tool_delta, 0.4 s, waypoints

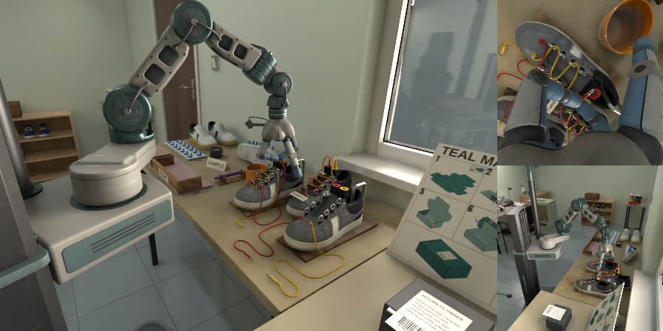R 101 328 882, 5 100 2, 90 -6 44, 0, tips 0 -10 126, 113 0 147, 0 7 125, -113 0 147. Base. Camera 456, 0 35 94, 100 0 0

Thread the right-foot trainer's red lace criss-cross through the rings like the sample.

R485435521464497506500t500502499i493500505m500499499r508500505 B500500500
